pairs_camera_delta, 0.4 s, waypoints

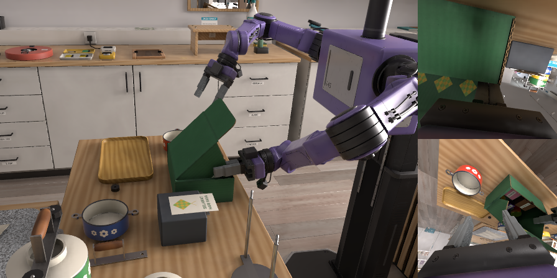R -7 -138 1223, -48 88 6, 78 46 -42, 65. L 24 87 1007, -98 18 -13, 19 41 -89, 6. Base. Camera 603, 3 -91 -42

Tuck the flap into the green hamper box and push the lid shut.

R: position x=-5 y=-34 z=-44 rotation rx=+18.5 ry=-18.9 rz=-21.6 | L: position x=+0 y=+0 z=+0 rotation rx=+0.0 ry=-0.1 rz=+0.0 grip=-2 | base forward=+0 left=+0 turn_left=+0.0
